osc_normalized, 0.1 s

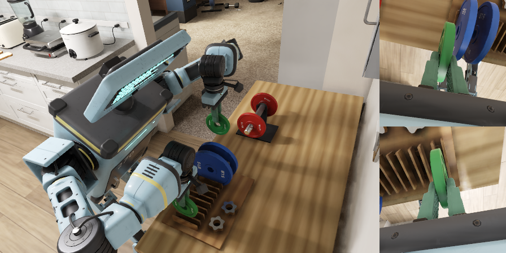R 390 -92 149, -9 -1 -100, 0 -100 1, 13. L 371 206 270, 0 0 -100, 0 -100 0, 13. Base. Camera 769 -509 884, -47 63 -62, 85 51 -13

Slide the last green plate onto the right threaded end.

[0.089, 0.010, 0.103, -0.006, -0.016, 0.000, 0.99, 0.000, 0.000, 0.000, 0.000, 0.000, 0.000, 0.99, 0.000, 0.000, 0.000]
